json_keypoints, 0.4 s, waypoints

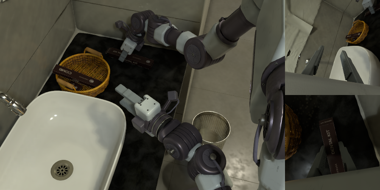R 547 -442 7, 38 -4 -93, -13 -99 -1, 36. L 427 -44 262, 85 -51 -9, -15 -8 -99, 50. Camera 234 509 968, 15 -62 -77, -97 -26 2
{"right": {"points": [502.4, -436.9, 117.7, 551.1, -414.6, 6.8, 543.7, -469.7, 6.4]}, "left": {"points": [324.5, 17.3, 273.0, 421.6, -47.0, 227.5, 432.3, -41.6, 296.6]}}

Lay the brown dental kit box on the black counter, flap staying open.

{"right": {"points": [502.3, -437.1, 116.7, 551.0, -416.8, 5.9, 544.2, -467.6, 5.5]}, "left": {"points": [325.1, 17.7, 272.5, 422.1, -46.7, 227.0, 432.8, -41.3, 296.1]}}
